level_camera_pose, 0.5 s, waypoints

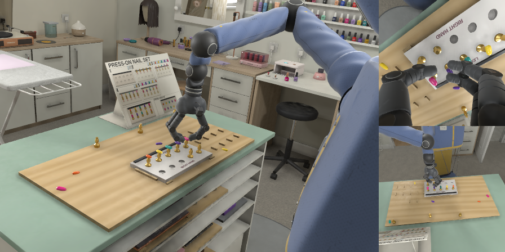R 40 563 1256, -5 100 -2, -95 -5 -32, 19, tips 0 -21 159, 15 20 160, -15 20 160. Base. Camera 1443, 4 37 93, 100 -9 0
R510641564495600498405495468019t500500500i500500500m500500500 B500500500

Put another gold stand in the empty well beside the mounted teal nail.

R477640597495600498405495469020t500501500i500501500
